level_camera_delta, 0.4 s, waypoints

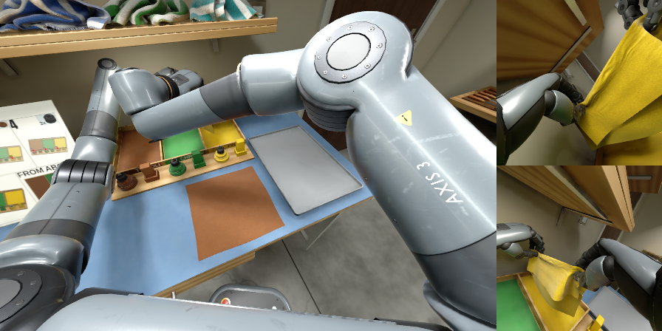R -173 251 507, 1 83 56, 52 -48 71, 0, tips 18 45 121, 24 58 125, 6 52 123, -14 43 57. L -243 297 664, 61 66 43, -55 75 -37, 0, tips 19 -46 120, 25 -61 125, 6 -60 125, -13 -54 121. Base. Head 5 49. Camera 1298, 0 75 66, 100 0 0

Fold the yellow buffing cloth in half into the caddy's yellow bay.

R491505502497495502500t504528485i498478490m500486492r500500500 L491504503499500502500t503474485i498523490m500512495r500500500
